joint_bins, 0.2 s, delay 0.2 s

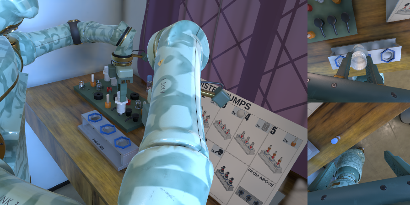R joints 126 53 -82 116 -117 134 -163, 441 -233 283, 0 0 -100, 0 -100 0, 110. L joints 104 49 -78 119 140 -126 114, 463 205 177, 0 1 -100, -1 -100 -1, 30. Torso joints 199. Base. Camera 275 -570 614, 32 80 -50, 94 -33 8

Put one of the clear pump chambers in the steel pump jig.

128 127 128 128 128 128 128 255 130 106 122 125 122 136 142 0 127 128 128 128
